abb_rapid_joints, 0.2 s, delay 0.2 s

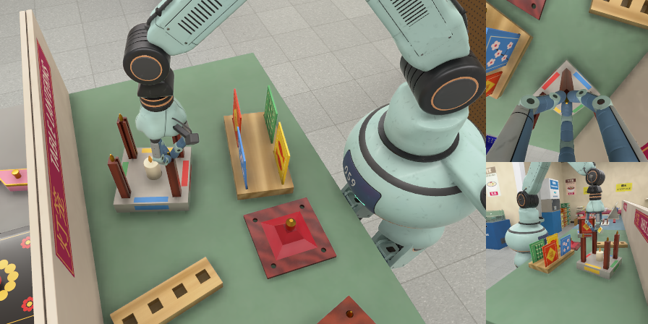R joints 15 30 98 2 46 -13, 496 -131 982, 1 0 -100, 100 -6 1, 3, tips 0 -10 145, 8 4 145, -8 4 145. Torso joints 308. Base. Camera 540 428 1630, -22 -58 -78, -94 35 1
MoveAbsJ [14.8,29.7,98.2,2.0,46.4,-12.5], vmax, fine, tool0;
g_MoveTo 3.2;
Set_thumb [0.0,-10.2,145.3];
Set_index [8.4,4.3,145.3];
Set_middle [-8.0,4.4,145.2];
Set_torso [307.8];
Set_base [0.0,0.0,0.0];

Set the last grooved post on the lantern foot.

MoveAbsJ [14.7,31.4,98.0,2.1,45.0,-12.6], vmax, fine, tool0;
g_MoveTo 3.6;
Set_thumb [0.0,4.4,136.8];
Set_index [-11.2,-6.4,131.5];
Set_middle [11.5,-6.3,131.5];
Set_base [-0.2,0.1,0.0];
